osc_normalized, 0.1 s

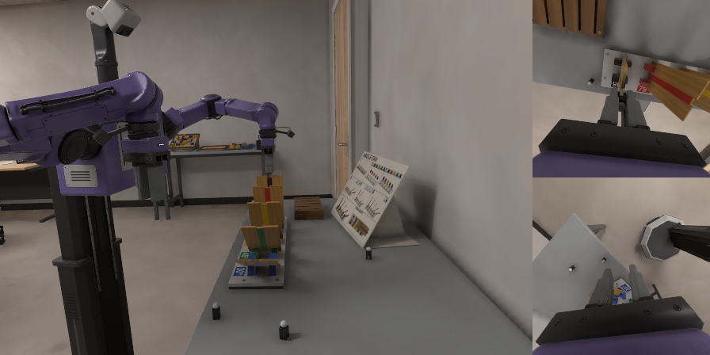R 371 -340 300, 0 0 -100, -94 33 0, 30. L 466 340 234, 0 0 -100, 17 -98 0, 15. Base. Camera 806 -1020 472, -25 95 -19, 97 24 -5

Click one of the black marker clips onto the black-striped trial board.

[0.000, 0.000, 0.000, 0.000, 0.000, 0.000, 0.36, 0.000, -0.003, -0.022, 0.000, 0.000, 0.000, 1.00, 0.000, 0.000, 0.000]
